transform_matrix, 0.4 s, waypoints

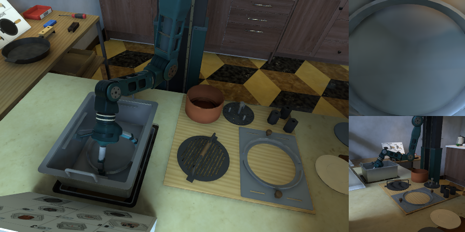R 428 -167 779, 0 0 -100, -100 2 0, 148, tips 0 -94 147, 82 48 146, -80 46 147. Base. Camera 842 95 1465, -68 -7 -73, -15 99 5
matrix: -0.021 -1.000 -0.005 0.428 -1.000 0.021 0.001 -0.167 -0.001 0.005 -1.000 0.779; gripper: 0.148; thumb: 0.000 -0.094 0.147; index: 0.082 0.048 0.146; middle: -0.080 0.046 0.147
base: 0.000 0.000 0.000

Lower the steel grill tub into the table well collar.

matrix: -0.020 -1.000 0.000 0.428 -1.000 0.020 -0.001 -0.167 0.001 0.000 -1.000 0.744; thumb: 0.001 -0.061 0.155; index: 0.040 0.020 0.156; middle: -0.042 0.023 0.156
